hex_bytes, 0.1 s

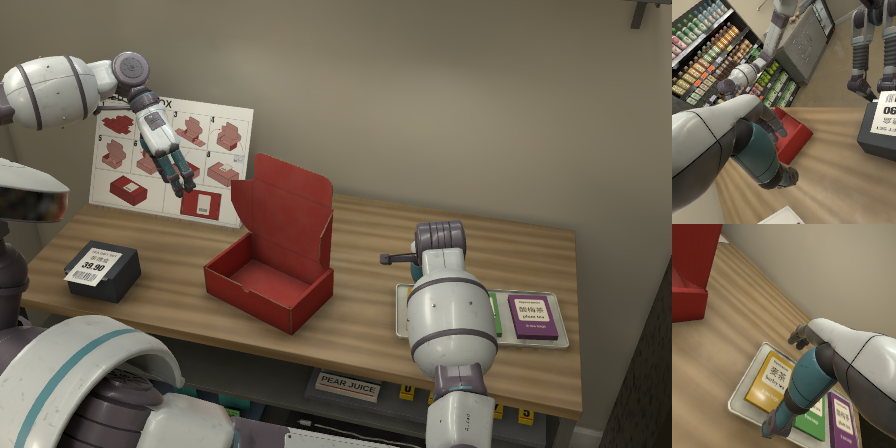R 205 978 1112, 8 100 2, 7 -2 100, 119, tips 21 -19 149, 30 143 146, 6 143 147. L -347 850 1323, 20 98 -1, -57 13 81, 60, tips 22 -18 153, 30 -98 155, 6 -98 155. Base. Camera 1057, 1 59 81, 100 -2 0

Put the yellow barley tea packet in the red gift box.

7F48188108008008000118008008008007F68138007EC8108008008008008008007DF800800800800800800800800800800800800
